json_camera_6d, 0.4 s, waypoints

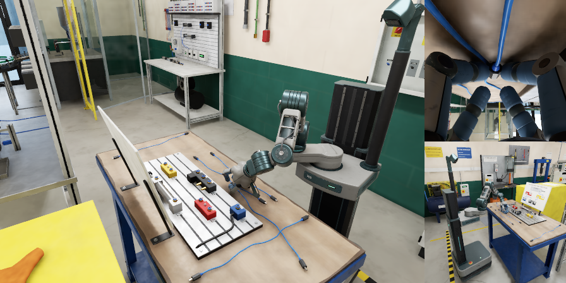R 91 177 1204, -35 39 85, -87 -47 -14, 24, tips 0 -22 155, 21 0 155, 0 22 156, -22 0 155. Base. Camera 706, -1 -90 -43
{"arm": {"position": [0.091, 0.177, 1.204], "rotation": [-0.344, 0.793, -0.503, -0.872, -0.469, -0.142], "gripper": 0.024, "thumb": [0.000, -0.022, 0.155], "index": [0.021, 0.000, 0.155], "middle": [0.000, 0.022, 0.156], "ring": [-0.022, 0.000, 0.155]}, "base": [0.000, 0.000, 0.000]}

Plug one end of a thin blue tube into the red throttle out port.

{"arm": {"position": [0.090, 0.182, 1.205], "rotation": [-0.342, 0.793, -0.504, -0.873, -0.467, -0.143], "gripper": 0.020, "thumb": [0.000, -0.022, 0.156], "index": [0.017, 0.000, 0.155], "middle": [0.000, 0.018, 0.155], "ring": [-0.018, 0.000, 0.154]}, "base": [0.000, 0.000, 0.000]}
